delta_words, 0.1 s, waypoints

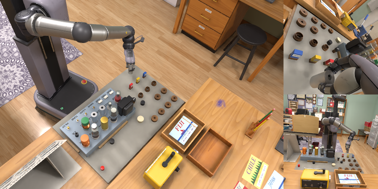R 44 1001 864, 0 100 0, 15 0 -99, 22, tips 13 20 104, 20 56 105, 5 55 105, -8 34 50. Base. Camera 1089, 9 82 56, 99 -11 0

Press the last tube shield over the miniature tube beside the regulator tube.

R up 5 tipaway 0 close 15t501512497i499493498m500493498r500500498 B500500500
